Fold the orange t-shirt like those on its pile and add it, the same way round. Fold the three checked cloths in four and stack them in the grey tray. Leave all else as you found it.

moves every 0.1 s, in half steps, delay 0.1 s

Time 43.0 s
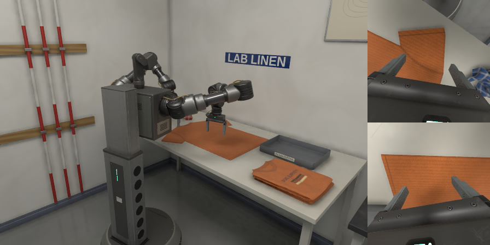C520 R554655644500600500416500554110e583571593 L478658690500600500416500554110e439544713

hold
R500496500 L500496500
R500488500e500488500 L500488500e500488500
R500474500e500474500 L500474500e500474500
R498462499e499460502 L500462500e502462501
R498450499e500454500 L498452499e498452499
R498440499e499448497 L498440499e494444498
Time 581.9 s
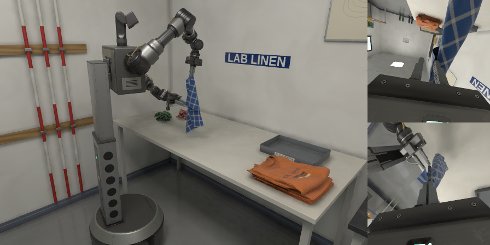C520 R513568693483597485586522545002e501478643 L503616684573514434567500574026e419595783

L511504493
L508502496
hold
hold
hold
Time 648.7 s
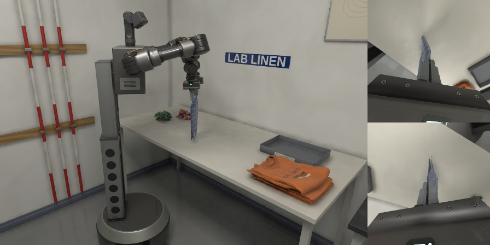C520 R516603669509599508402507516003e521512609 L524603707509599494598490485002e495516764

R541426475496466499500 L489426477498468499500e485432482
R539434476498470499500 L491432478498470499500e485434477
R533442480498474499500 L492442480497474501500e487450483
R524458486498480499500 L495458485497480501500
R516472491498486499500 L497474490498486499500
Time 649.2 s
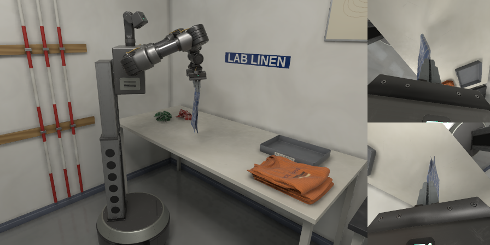C520 R526586662508599508401508490003e517499599 L521586701511599494599490510002e492500760

R508488496 L499488497
L500496500500498500500
hold
R500500500
hold
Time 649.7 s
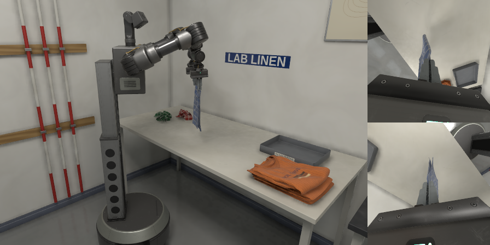C520 R527585662507599508401508487003e517498598 L521585701511599494599490513002e491499759

hold
hold
hold
hold
hold
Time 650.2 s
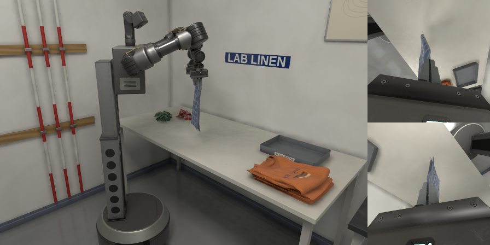C520 R527585662507599508401508487003e517498598 L521585701511599494599490513002e491499759

hold
hold
B500500497
B500500489
B500500477
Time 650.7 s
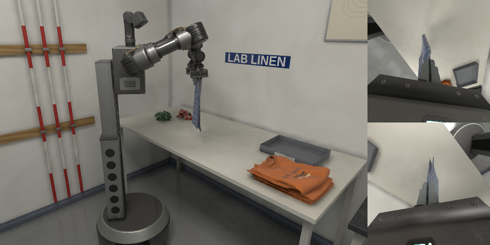C520 R527585661508599508401508488003e516498597 L522585700511599494599490512002e492499759

L499500496 B500500465
R500500494 B500500455
B500500446
L499498496 B500500437
R499498497 B500500431
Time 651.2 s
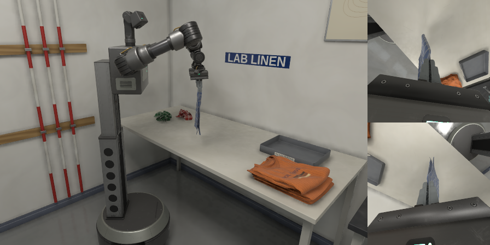C520 R526585640509599506400508504003e504498579 L527585680510599493599490496002e508499742

L501498498 B500500425
B500500420
R499500497 L499500497 B500500416
B500500414
R499500497501502498500 B500500415
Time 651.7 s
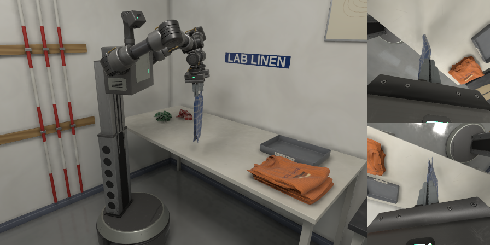C520 R517585610510599504405508529003e484498558 L529585648508599490595490471002e524499717

B500500417
B500500420
B500500424
B500500429
B501500438
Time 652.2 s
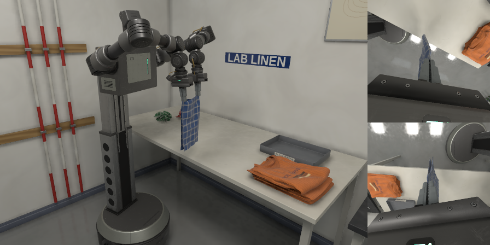C520 R499585580512599501417509555003e452498539 L520585613505599489583490445002e536499679

B501500445
R501500503 L501500503 B500500455
B500500465
B500500477
R501498504 L502498505 B500500488
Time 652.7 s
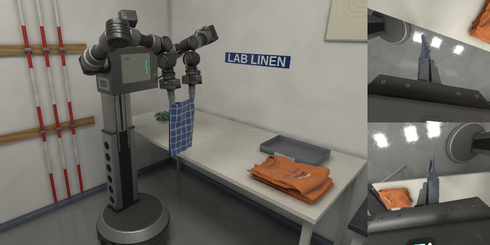C520 R484585564512599499428509569003e428498532 L511585593503599488572490432002e538499653

R503498503500498500500 B501500496
B506500500
R504500501 B512500501
L503502499 B518500501
B523500500
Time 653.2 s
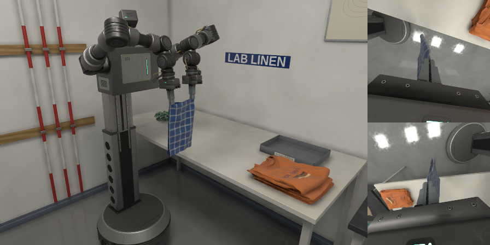C520 R487584562512599499428509568003e430498529 L514584591503599488572489432002e541499650

B529500499
B535500499
B540500499
B544500499
B549500499
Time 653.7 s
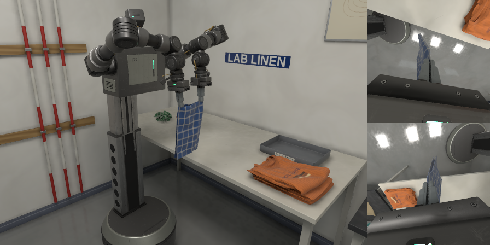C520 R498585551512599499428509569003e440498520 L525585580503599488572490431002e551499641

B554500500
B558500500
B562500500
B565500500
R500500500 B569500500
